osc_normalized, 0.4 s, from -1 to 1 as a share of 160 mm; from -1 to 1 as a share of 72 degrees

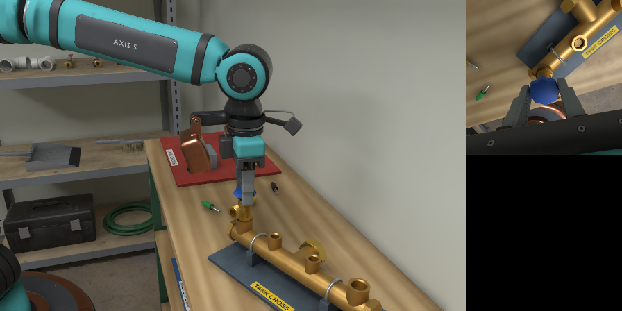R 672 -171 141, 0 0 -100, 7 -100 0, 40. Camera 581 -829 494, 10 92 -39, 99 -11 0

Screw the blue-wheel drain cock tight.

[0.001, 0.002, 0.000, 0.000, 0.000, -0.059, 0.49]
